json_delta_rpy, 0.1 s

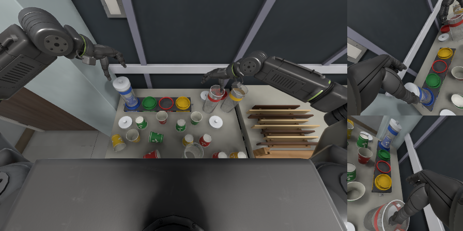R 514 -194 190, 1 0 -100, 58 82 1, 81, tips 13 -13 102, 17 91 103, 3 92 104, -11 92 101, -23 90 85. L 476 220 324, 1 0 -100, -88 48 -1, 72, tips 13 4 104, 18 -78 107, 3 -83 105, -10 -84 102, -24 -84 88. Base. Head 0 63. Camera 117 0 646, 45 0 -89, 0 -100 0

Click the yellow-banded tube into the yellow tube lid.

{"right": {"position": {"x": 0.9, "y": -23.5, "z": -0.1}, "rotation": {"roll": 0.1, "pitch": -0.1, "yaw": 0.5}}}
